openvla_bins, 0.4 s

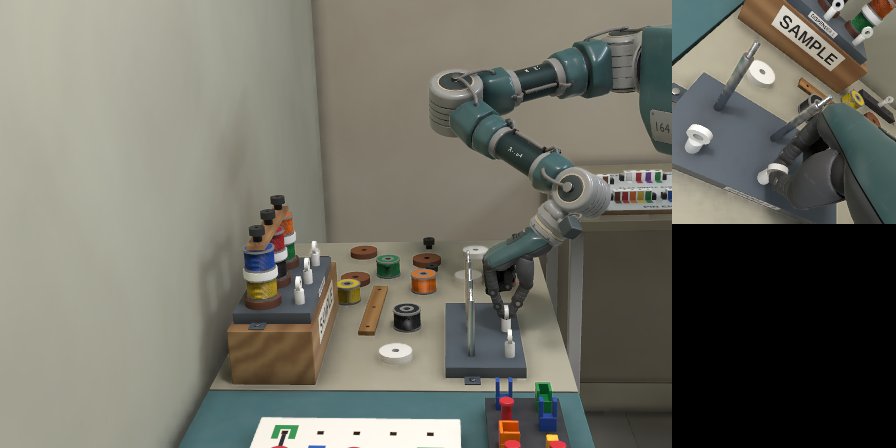R 273 137 1397, 0 96 29, -98 -6 20, 0, tips 15 39 124, 17 51 125, 7 45 64, -10 43 57, -22 42 52. Base. Camera 620, -6 -95 -30

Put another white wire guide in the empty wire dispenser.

129 131 128 128 128 128 0 128 127 128 128 129 128 128 128 128 128 128 127 128 128 128 128 128 128
